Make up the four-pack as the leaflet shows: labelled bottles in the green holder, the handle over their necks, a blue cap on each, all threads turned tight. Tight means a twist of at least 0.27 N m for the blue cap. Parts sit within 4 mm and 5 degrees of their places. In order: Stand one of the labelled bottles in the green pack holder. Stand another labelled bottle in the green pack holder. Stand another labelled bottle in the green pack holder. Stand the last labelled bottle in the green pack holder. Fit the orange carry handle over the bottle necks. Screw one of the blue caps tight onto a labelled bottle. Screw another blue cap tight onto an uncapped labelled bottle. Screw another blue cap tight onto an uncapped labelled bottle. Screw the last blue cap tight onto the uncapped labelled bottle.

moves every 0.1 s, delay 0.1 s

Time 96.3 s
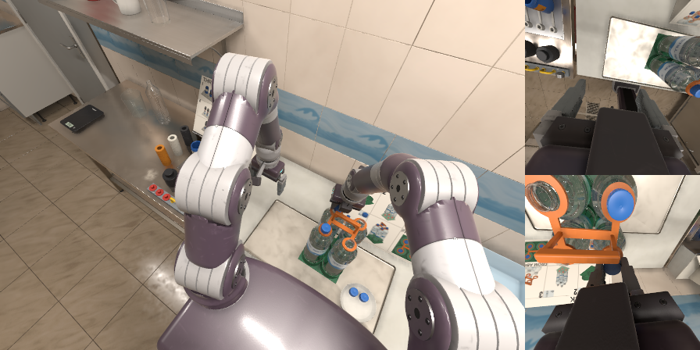C554 R565683351502598520406495534031e561572297 L503671365500600500583500444094e492552332

R501502501493500501500
R501503499488500501500
R501503498485500501500
R500502499490500501500
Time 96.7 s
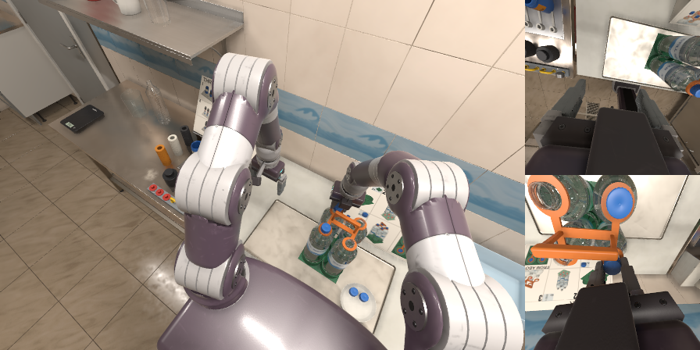C554 R565685352500600506406498534031e561578301 L503671365500600500583500444094e493553333

hold
hold
hold
hold
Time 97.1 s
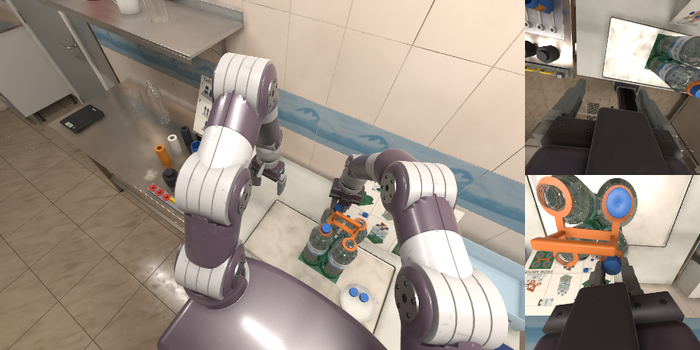C554 R565685352500600500406500534031e561579302 L503671365500600500583500444094e492552332

R501503499
R501506499500504500500
R500504498500524500500
R501503497501545500500
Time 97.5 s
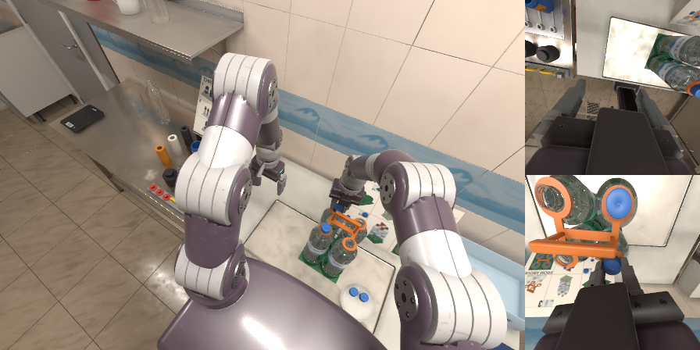C554 R565686352500600500407500536031e562580302 L503671365500600500583500444094e493553333

R501503498501554500500
R501503498500556500500
R500503498500556500500
R500503498500557500500
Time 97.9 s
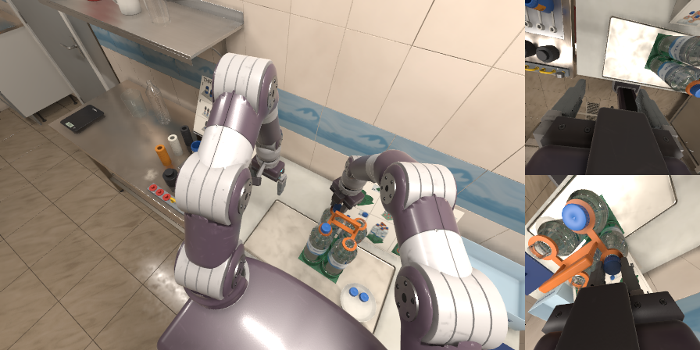C554 R565686352500600500467500595031e562580302 L503671365500600500583500444094e493553333

R500503498500557500500
R500503498500556500500
R500503498501556500500
R500503498501557500500
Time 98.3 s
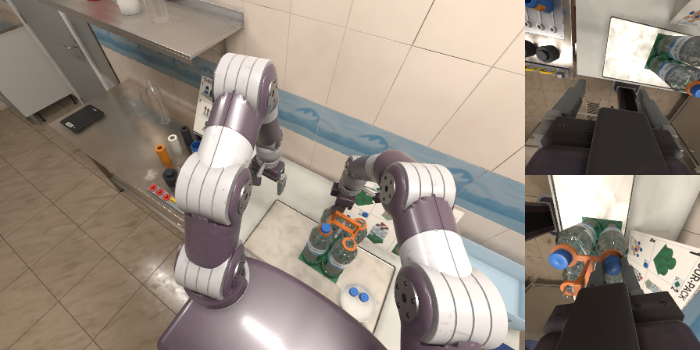C554 R565686352500600500541500591031e562580302 L503671365500600500583500444094e493553333

R499503498501556500500
R499503499501556500500
R500502499501556500500
R500502499501556500500
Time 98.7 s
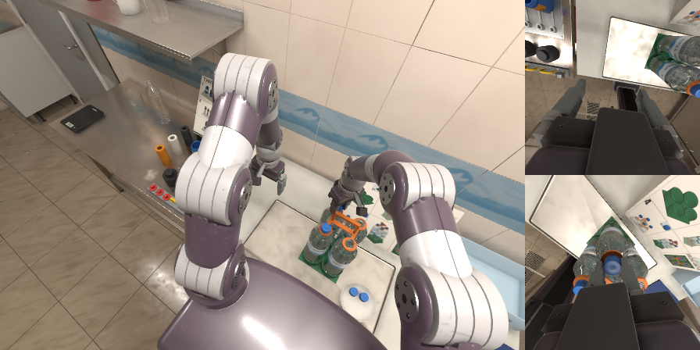C554 R565686352500600500598500518031e561580302 L503671365500600500583500444094e493553333

R499502499501557500500
R499502499501557500500
R500502499501556500500
R500502500501556500500
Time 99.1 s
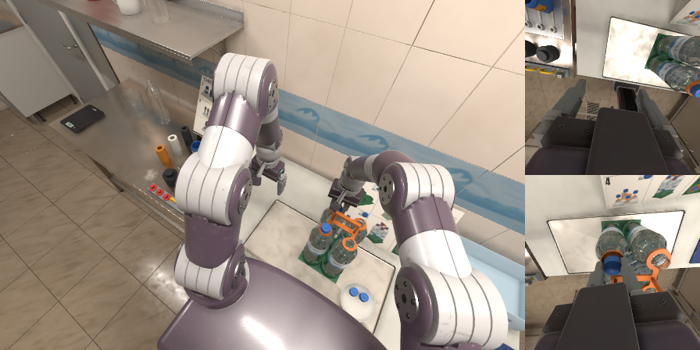C554 R564687351500600500584500445031e561580302 L503671365500600500583500444094e493553333

R500502500501556500500
R500502500501556500500
R501502499501556500500
R501501499501557500500
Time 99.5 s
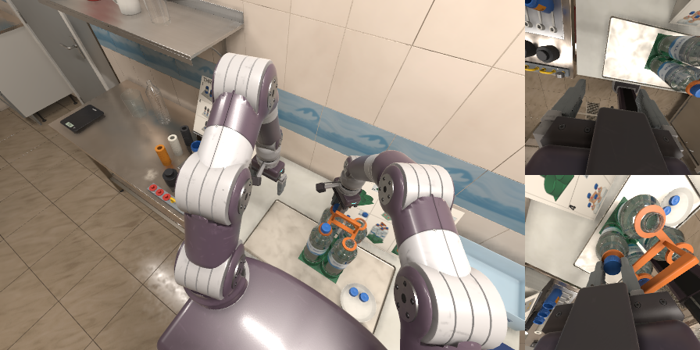C554 R564687352500600499513499401031e561581302 L503671365500600500583500444094e493553333

R501501500501557500500
R501501500501556499500
R501500499501556499500
R501500499501554500500
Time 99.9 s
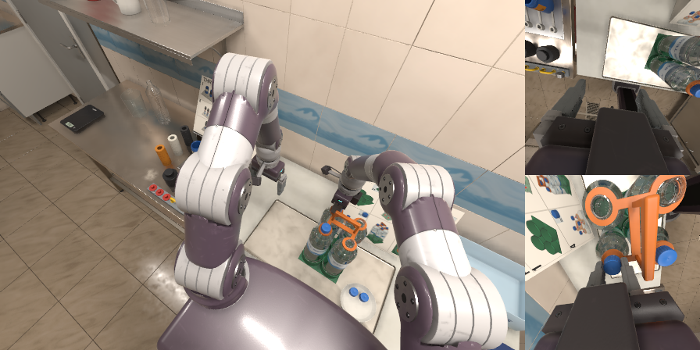C554 R564687352500600500426500433031e561581302 L503671365500600500583500444094e493553333

R501499499501542500500
R501499499500527499510
R500499499500514499507
R500499498500500500500
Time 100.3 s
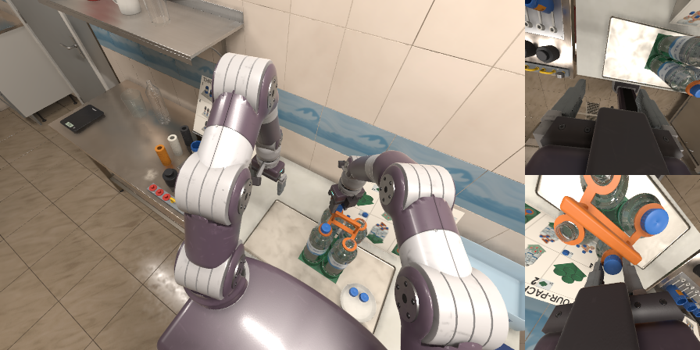C554 R565687352500600500402500483041e561581302 L503671365500600500583500444094e492552332

R500499497500476500500
R501500497500455500500
R501500498500446500500
R500499499500445500500
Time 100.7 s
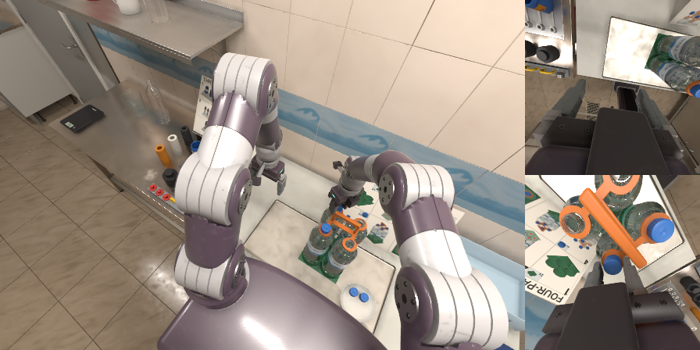C554 R565687352500600500419500441038e561581302 L503671365500600500583500444094e492552332

R500499499500445501500
R500499498500445501500
R501499498500445500500
R501499498500445500500
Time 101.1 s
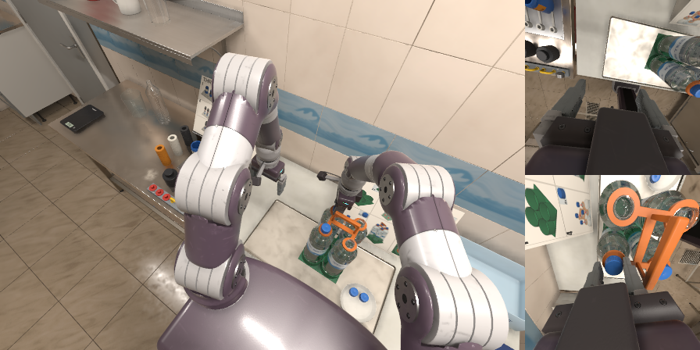C554 R565687352500600500480500402038e561581302 L503671365500600500583500444094e492552332

R500499499500445500500
R500499499500445500500
R500499498500445500500
R500499498500445500500
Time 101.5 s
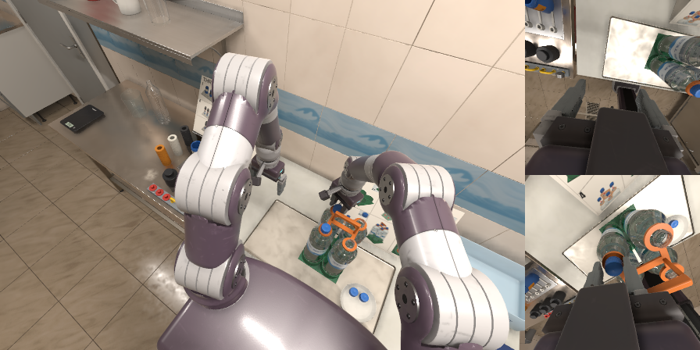C554 R565687352500600500569500428038e561581302 L503671365500600500583500444094e492552332

R500499499500446500500
R501499499500445500500
R501499498500445500500
R500499498500445500500
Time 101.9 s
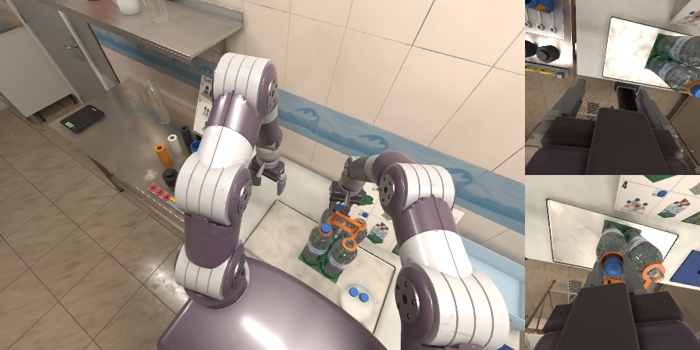C554 R565687352500600500600500505038e561581302 L503671365500600500583500444094e492552332

R500499499500445500500
R500499499500445500500
R501499498500445500500
R501499498500448500500
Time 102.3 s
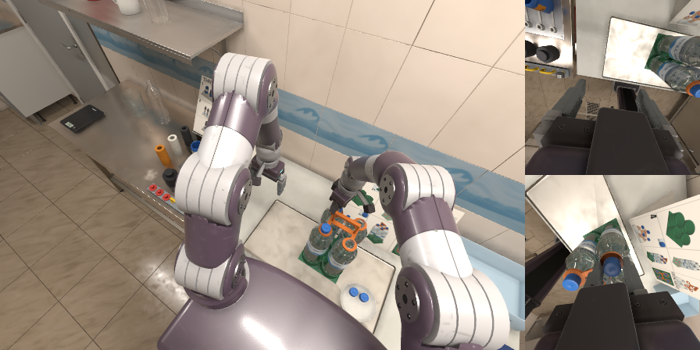C554 R565687352500600500562500578038e561581302 L503671365500600500583500444094e492552332

R500499498500460499500
R500499498500473499462
R500499498500486500500
hold
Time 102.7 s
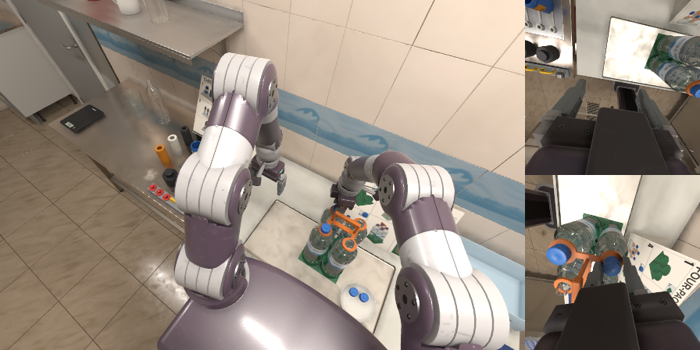C554 R565687351500600500515500599031e561581302 L503671365500600500583500444094e492552332

hold
R500500499500505500500
R500501499500525500500
R500501498501546500500
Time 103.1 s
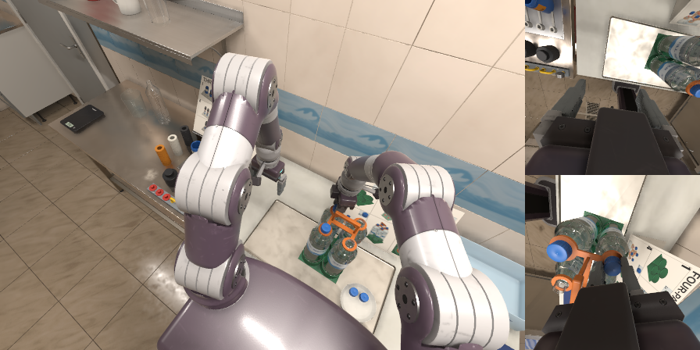C554 R565687352500600500520500598031e561581302 L503671365500600500583500444094e492553332

R500502498501555500500
R500502499500558500500
R500502499500558501500
R501502498501557500500
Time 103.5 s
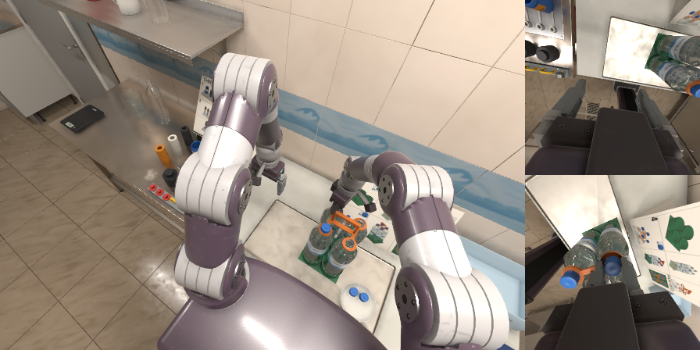C554 R565687352500600500586500551031e561581302 L503671365500600500583500444094e493553333

R501502498501558500500
R500502499501558500500
R500502499501557500500
R500503499501557500500
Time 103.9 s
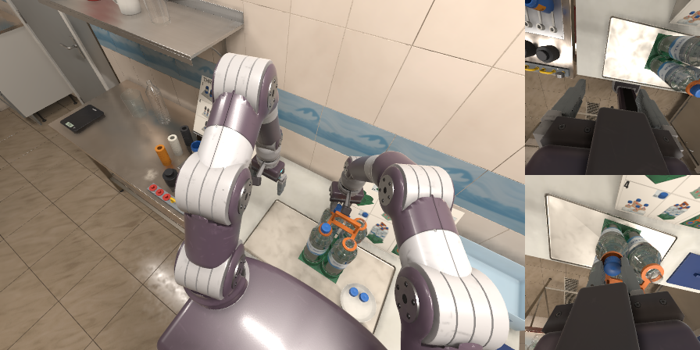C554 R565687352500600500594500466031e561581302 L503671365500600500583500444094e493553333

R500505499501558500500
R500506498501558500500
R501508498501558500500
R501509498501558500500
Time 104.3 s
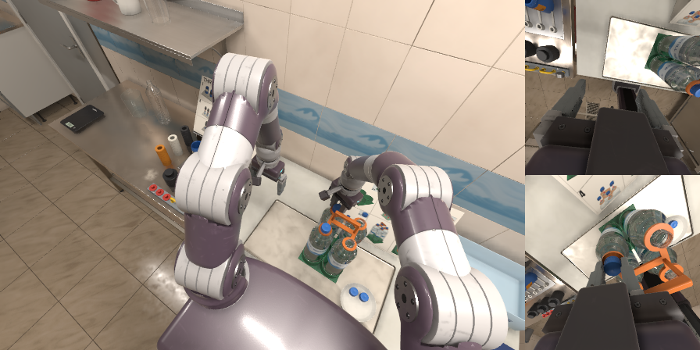C554 R565687352500600500544500410031e561582303 L503671365500600500583500444094e493553333

R500510498501558500500
R500511498501558500500
R501511499500558500500
R501511499500556500500
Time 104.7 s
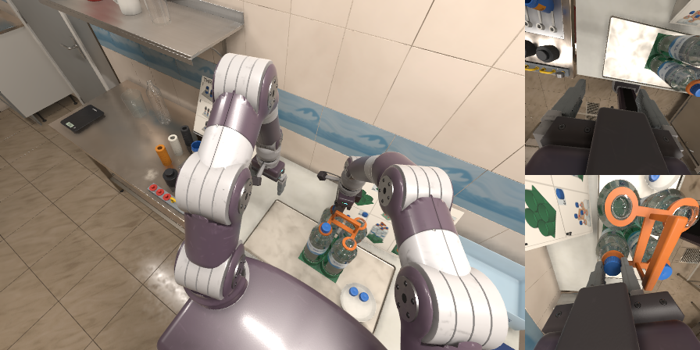C554 R565687353500600500449500414031e562582303 L504671365500600500583500444094e493553334

R501511498500546499500
R501511498500533499500
R501511498500519499500
hold
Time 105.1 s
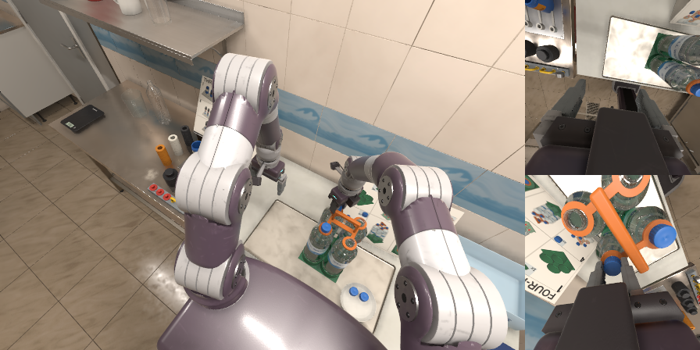C554 R565687353499600500411499455031e562582303 L504671365500600500583500444094e493553334

hold
R502505498
R501500498500502500510
R501499499500502500507
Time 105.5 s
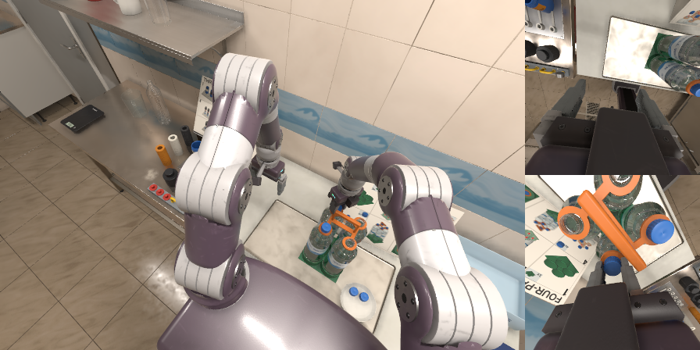C554 R565687352500600500409500459031e562582303 L504671365500600500583500444094e493553333

hold
hold
R500497497
R502489500
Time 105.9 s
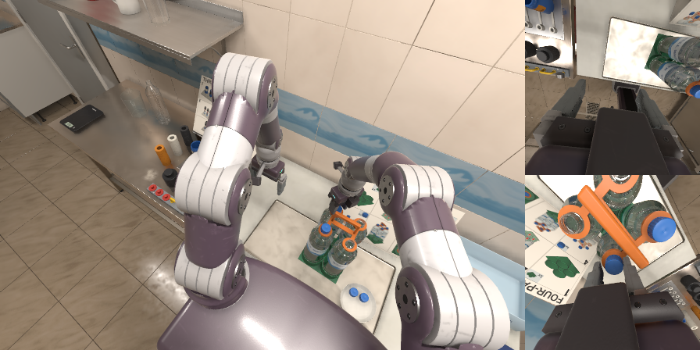C554 R564687351500600500408499461038e561581301 L503671365500600500583500444094e492552332

R507480501500502500500
R522479493500506500500
R537483481500505500504
R546490471500488500500
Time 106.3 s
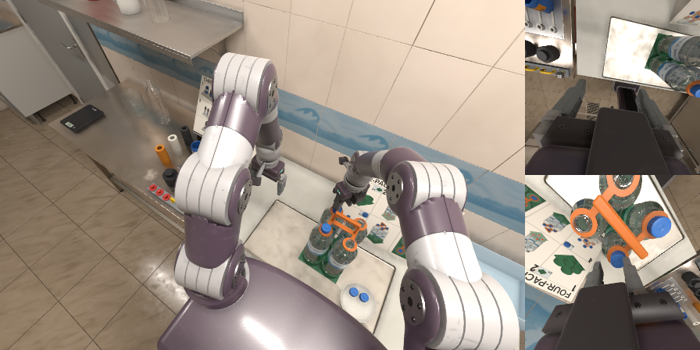C554 R569681351500600500406500465038e564576299 L503671365500600500583500444094e493552332

R551497464500470500500
R549501459500462499500
R541504454500459499500
R523510447499456500500
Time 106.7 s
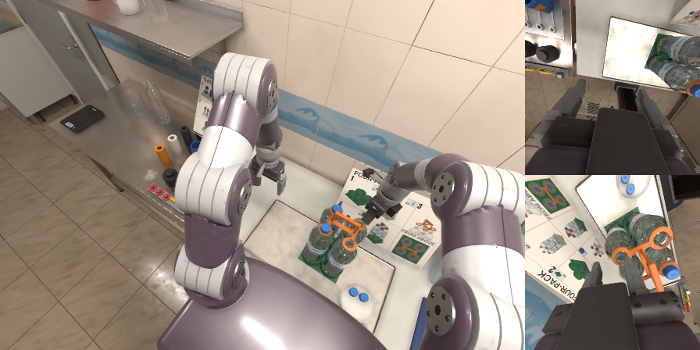C554 R590679337500600501425500434042e576569292 L503671365500600500583500444094e492552332

R505516441499453500500
R494521440499451499500
R489526443499451499500
R488536452500450500500
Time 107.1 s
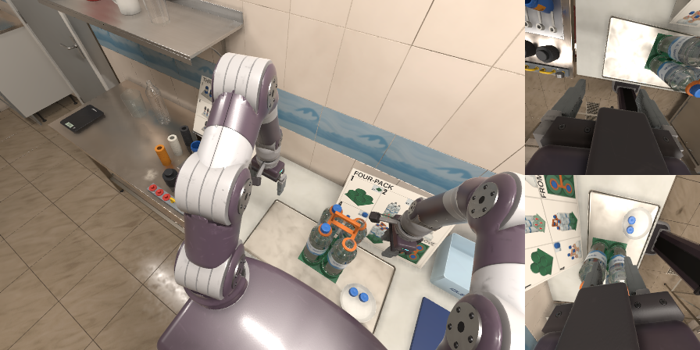C554 R595685313500600501486501401042e582566284 L503671365500600500583500444094e492552332

R490547462500449500500
R493555476499448500500
R495559489500446500500
R496562496500445500500
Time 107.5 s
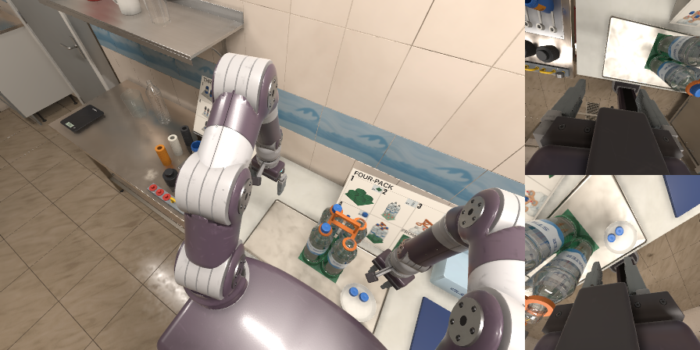C554 R591709297500600500568500427042e588586289 L503671365500600500583500444094e492553333

R497561500501445500500
R498558500501445499500
R498554501501446499500
R499543501501446500500
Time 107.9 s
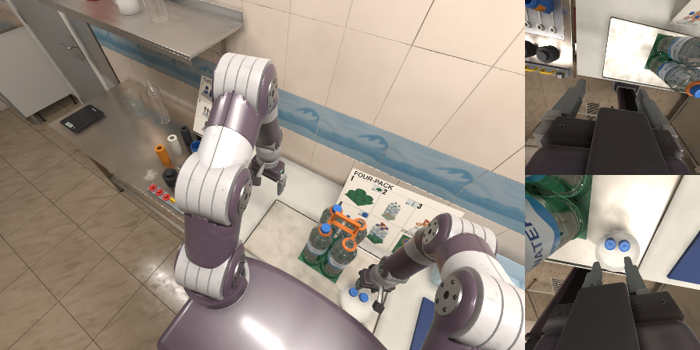C554 R590737296500600499600500503042e586613288 L503671365500600500583500444094e492552332

R500531501501449500500
R501516502501469499500
R501503502501490499500
R500499500
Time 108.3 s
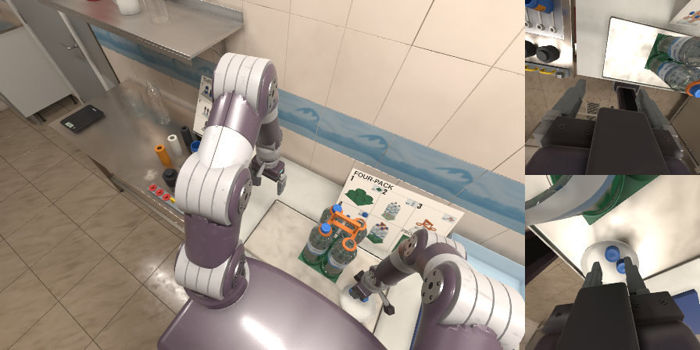C554 R589748296499600500581501559042e586621288 L503671365500600500583500444094e492552332

hold
R500501499
R499510500
R498521500
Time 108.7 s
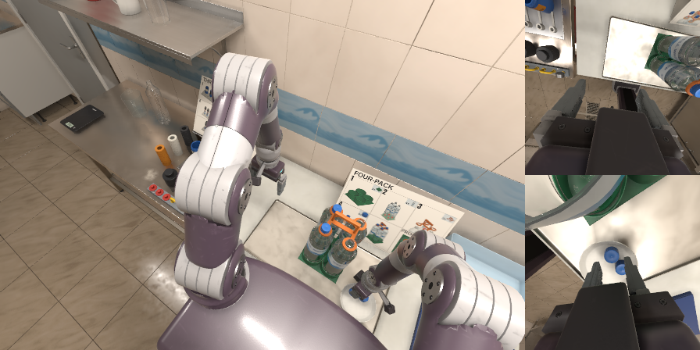C554 R590749297500600500581500559042e586624288 L503671365500600500583500444094e492553333

R498522499
R499517499500500500460
R500509499501500499460
R500503499501500499463
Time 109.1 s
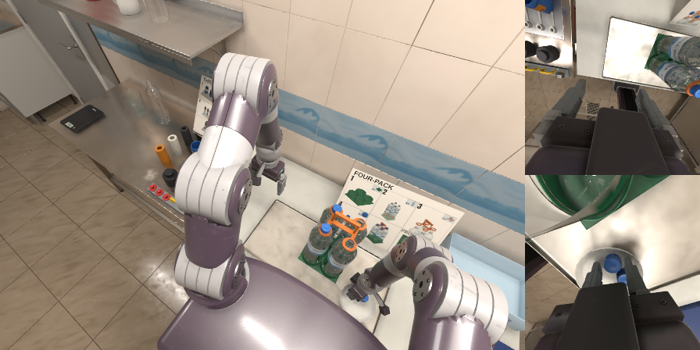C554 R589757296499600500581501559037e586631289 L503671365500600500583500444094e492552332

R499501499500500500500
hold
R500501499
hold
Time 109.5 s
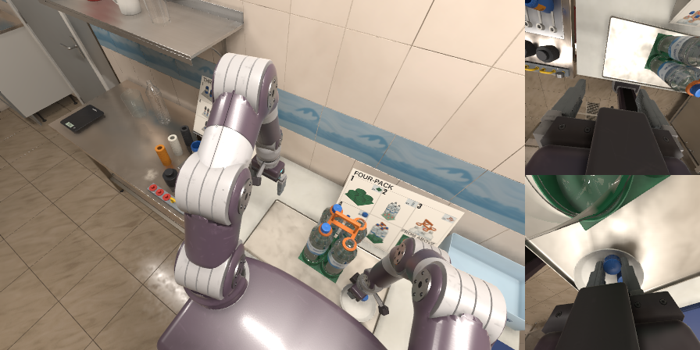C554 R589758297500600500581500559031e586631288 L503671365500600500583500444094e492553333

hold
hold
hold
hold
Re502501505
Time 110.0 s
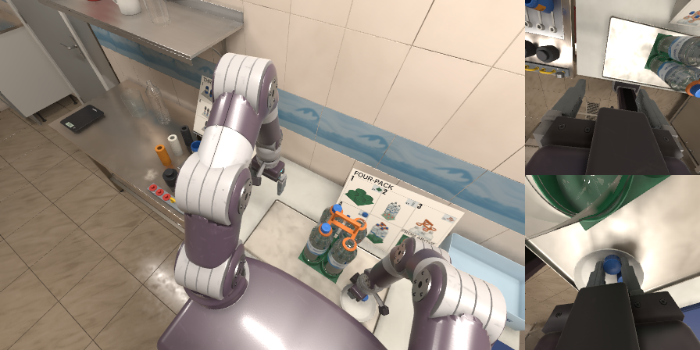C554 R589758297500600500581500559031e586631288 L503671365500600500583500444094e493553333

Re505501510
Re500502501
R500496499e500496502
R500486499e504486507
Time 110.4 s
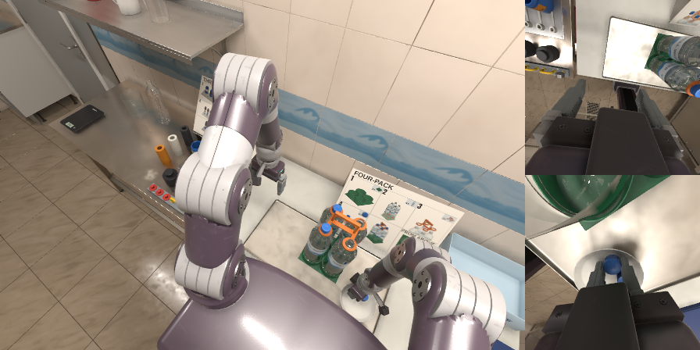C554 R589757297500600500581500558031e586631288 L503671365500600500583500444094e492553333

R500471499500497500500e512470523 Le500500500
R500456498500492500500
R500445497499486500500
R501440497499480500500
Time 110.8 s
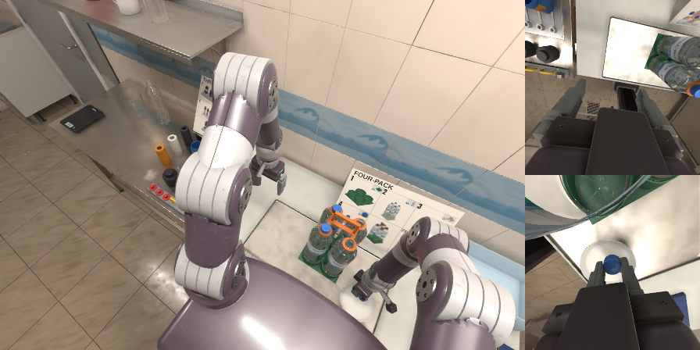C554 R589743296500600501576499565031e589619294 L503671365500600500583500444094e492552332

R501437497500476500500
R502437497500474500500
R502437497499474500500
R503437499499474500500
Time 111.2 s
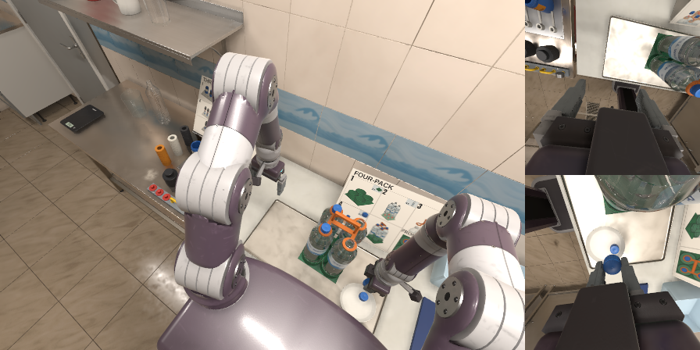C554 R590715296501600501547498588031e589591292 L503671365500600500583500444094e492552333

R504439505499473501500
R505443516498472501500
R507450531500470500500 L500499499
R510463545503469498500
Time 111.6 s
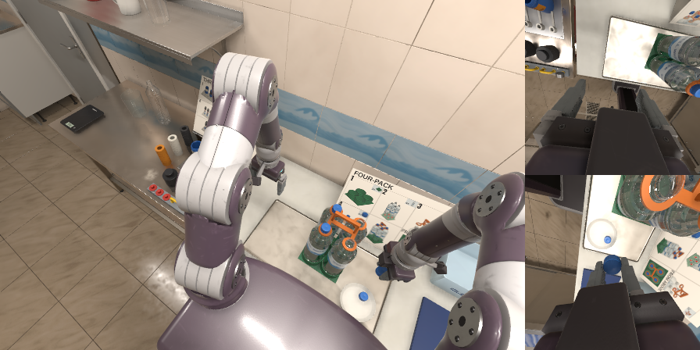C554 R592687304500600501501499600031e583563284 L503671365500600500583500444094e492552333

R510474555505468497500
R508481560506468497500
R496487554507466496500
R476494540507463494500
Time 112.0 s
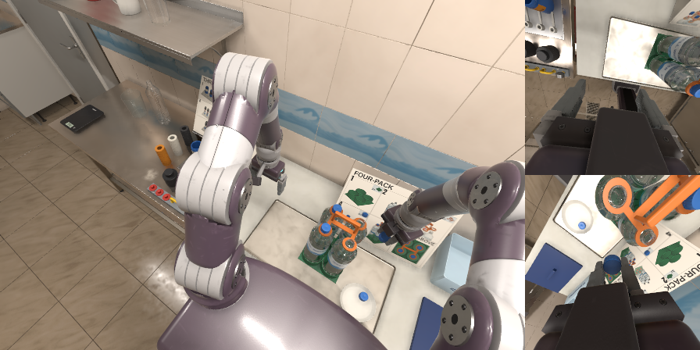C554 R595678326502600508459494591031e580562286 L503671365500600500583500444094e492552333

R465498525506465494500
R468500512506472494500
R479501504506482496500
R492500501
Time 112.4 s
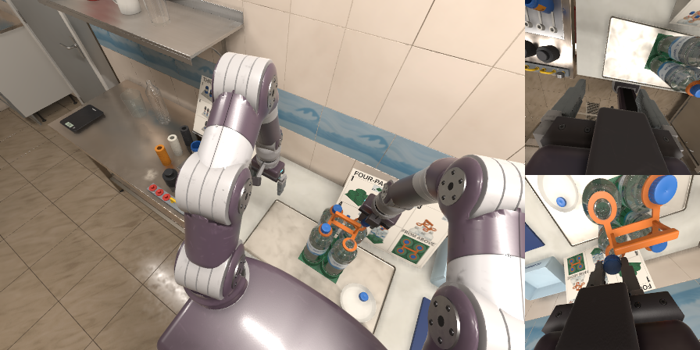C554 R583678336506598518421493561031e572562289 L503671365500600500583500444094e493552332

hold
hold
hold
R499499498
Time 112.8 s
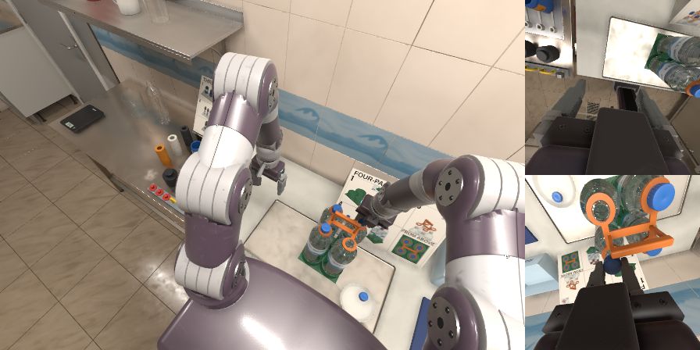C554 R581678336505598520419492559031e570562289 L503671365500600500583500444094e492552333

R499500498
R501506500
R503513502
R503512502
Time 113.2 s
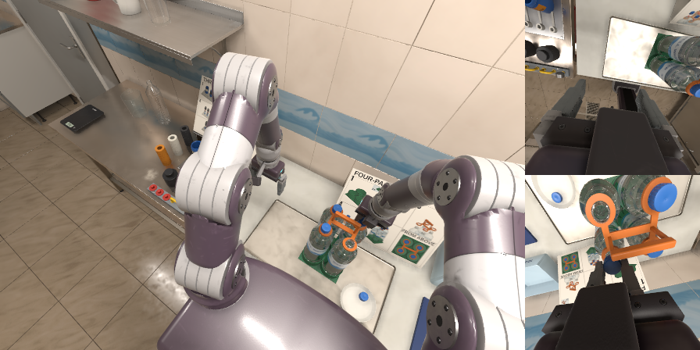C554 R582681337505598520419492559031e571565291 L503671365500600500583500444094e493552333

R502507501
R501502501
R500500502
R500499502
